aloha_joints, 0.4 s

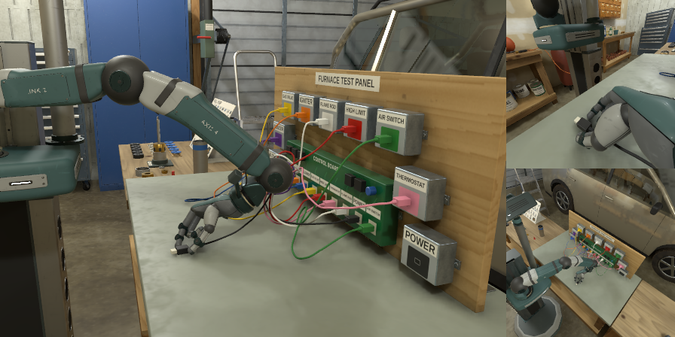R joints -72 75 54 104 -117, 236 416 15, 36 -62 -70, -89 -44 -7, 19, tips 15 24 124, 15 71 125, 6 44 74. Torso joints 658. Base. Camera 1094 288 395, -92 30 -24, 31 95 0
[-1.251, 1.306, 0.950, 1.810, -2.044, 0.19, 0.015, 0.024, 0.124, 0.015, 0.071, 0.125, 0.006, 0.044, 0.074, 0.658, 0.000, 0.000, 0.000]

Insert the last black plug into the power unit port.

[-1.251, 1.306, 0.950, 1.808, -2.042, 0.09, 0.015, 0.032, 0.125, 0.016, 0.065, 0.125, 0.006, 0.044, 0.074, 0.658, 0.000, 0.000, 0.000]
